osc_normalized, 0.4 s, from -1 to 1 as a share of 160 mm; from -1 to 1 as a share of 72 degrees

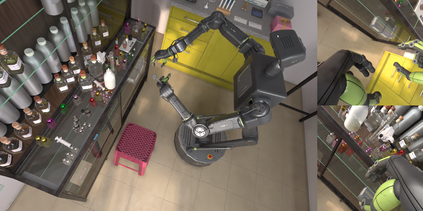R 611 -134 141, 1 0 -100, 100 9 1, 40, tips 15 19 124, 23 74 125, 6 74 125, -10 40 66, -21 39 60. L 538 -30 168, -28 -95 -15, -50 1 86, 40, tips 15 -19 124, 24 -75 126, 6 -75 125, -10 -40 66, -21 -39 59. Base. Camera 599 764 1142, -5 -50 -86, -97 -18 16

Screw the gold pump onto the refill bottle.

[0.004, 0.000, -0.003, 0.000, 0.000, 0.000, 0.17, 0.000, 0.000, 0.000, 0.000, 0.000, 0.000, 0.000, 0.000, 0.000, 0.000, 0.000, 0.000, 0.000, 0.000, 0.000, 0.005, 0.000, -0.003, 0.000, 0.000, 0.000, 0.16, 0.000, 0.000, 0.000, 0.000, 0.000, 0.000, 0.000, 0.000, 0.000, 0.000, 0.000, 0.000, 0.000, 0.000, 0.000, 0.241, -0.246, 0.000]
